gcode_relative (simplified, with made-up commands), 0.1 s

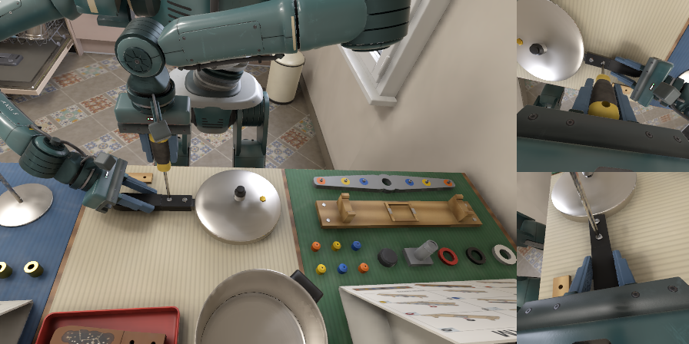R 331 -136 21, 0 78 -63, 100 0 0, 33. L 331 -91 169, 0 0 -100, 3 -100 0, 31. Base. Camera 725 3 584, -64 16 -75, 8 99 13

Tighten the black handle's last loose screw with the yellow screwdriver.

T1 G91 G1 X0.0 Y0.0 Z0.0 A0.0 B0.0 C0.0 S0.0
T2 G91 G1 X0.2 Y-0.1 Z-1.9 A0.0 B0.2 C-8.0 S0.4
